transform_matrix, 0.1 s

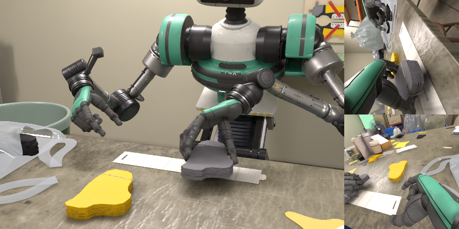R 553 -235 74, 1 76 -65, 100 0 1, 47, tips 15 4 124, 16 89 125, 6 44 74, -10 40 67, -21 39 59. L 590 34 43, 66 11 -74, -21 98 -3, 90, tips 15 8 124, 21 -95 125, 4 -98 125, -12 -92 122, -27 -93 107. Base. Camera 1303 198 365, -90 -32 -29, -33 94 -1
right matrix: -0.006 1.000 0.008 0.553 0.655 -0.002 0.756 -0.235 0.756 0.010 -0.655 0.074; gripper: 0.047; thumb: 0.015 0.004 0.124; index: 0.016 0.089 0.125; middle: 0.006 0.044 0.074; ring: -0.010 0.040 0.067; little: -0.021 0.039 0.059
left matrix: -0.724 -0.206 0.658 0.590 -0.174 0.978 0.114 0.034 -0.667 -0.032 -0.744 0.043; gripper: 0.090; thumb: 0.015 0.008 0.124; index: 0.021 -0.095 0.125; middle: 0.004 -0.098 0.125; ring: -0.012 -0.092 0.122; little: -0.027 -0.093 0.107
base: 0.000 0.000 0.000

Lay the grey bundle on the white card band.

right matrix: -0.006 1.000 0.009 0.553 0.655 -0.003 0.755 -0.235 0.755 0.010 -0.655 0.074; thumb: 0.015 0.005 0.124; index: 0.016 0.090 0.125; middle: 0.006 0.043 0.074; little: -0.021 0.040 0.060
left matrix: -0.728 -0.204 0.655 0.567 -0.173 0.979 0.113 0.032 -0.664 -0.031 -0.748 0.034; gripper: 0.075; thumb: 0.015 0.004 0.126; index: 0.020 -0.091 0.125; middle: 0.004 -0.095 0.125; little: -0.027 -0.092 0.108
